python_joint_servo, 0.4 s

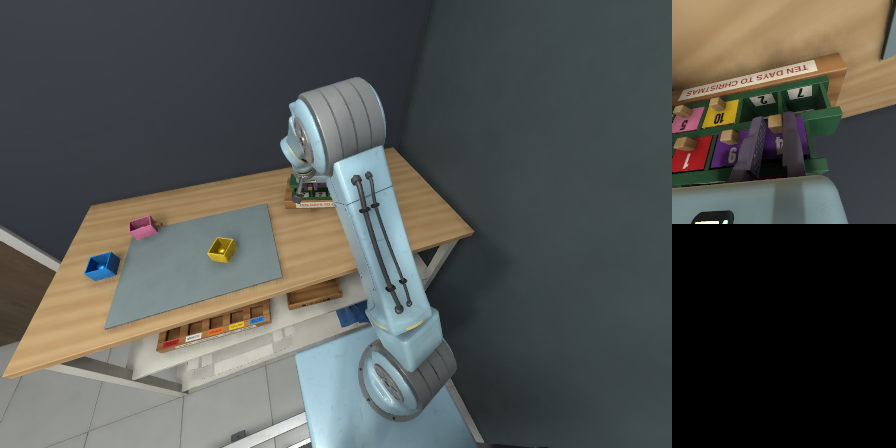R joints -18 30 -13 100 -12 37 16, 624 55 128, 33 -10 -94, 28 96 0, 21. Torso joints 440. Base. Camera 14 160 626, 63 -21 -75, -32 -95 0
arm.servo_j([-0.312, 0.524, -0.231, 1.750, -0.213, 0.649, 0.282])
arm.gripper.move(0.021)
torso.move(0.440)
base.move(0.000, 0.000, 0.000)

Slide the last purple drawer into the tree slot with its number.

arm.servo_j([-0.459, 0.495, -0.377, 1.873, -0.247, 0.367, 0.494])
arm.gripper.move(0.020)
